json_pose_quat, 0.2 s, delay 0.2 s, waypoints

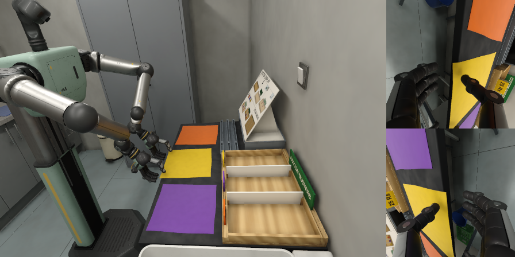R 506 -99 5, 63 0 -78, -78 0 -63, 46, tips 0 -31 145, 23 32 146, 0 32 146, -23 31 146. L 504 89 5, 65 1 -76, 76 0 65, 44, tips 0 30 144, 23 -32 146, 0 -32 146, -23 -32 146. Base. Camera 848 -936 682, -15 88 -45, 99 11 -11
{"right": {"position": [0.506, -0.099, 0.005], "rotation": [0.235, -0.666, 0.668, -0.234], "gripper": 0.046, "thumb": [0.000, -0.031, 0.145], "index": [0.023, 0.032, 0.146], "middle": [0.000, 0.032, 0.146], "ring": [-0.023, 0.031, 0.146]}, "left": {"position": [0.504, 0.089, 0.005], "rotation": [0.244, 0.663, 0.662, 0.250], "gripper": 0.044, "thumb": [0.000, 0.030, 0.144], "index": [0.023, -0.032, 0.146], "middle": [0.000, -0.032, 0.146], "ring": [-0.023, -0.032, 0.146]}, "base": [0.000, 0.000, 0.000]}

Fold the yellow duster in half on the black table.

{"right": {"position": [0.514, -0.100, 0.003], "rotation": [0.287, -0.645, 0.647, -0.288], "gripper": 0.048, "thumb": [0.000, -0.033, 0.145], "ring": [-0.023, 0.032, 0.146]}, "left": {"position": [0.514, 0.090, 0.007], "rotation": [0.288, 0.646, 0.644, 0.291], "gripper": 0.047, "thumb": [0.000, 0.033, 0.144], "index": [0.023, -0.032, 0.147], "middle": [0.000, -0.032, 0.147], "ring": [-0.023, -0.032, 0.147]}, "base": [0.001, 0.000, 0.000]}
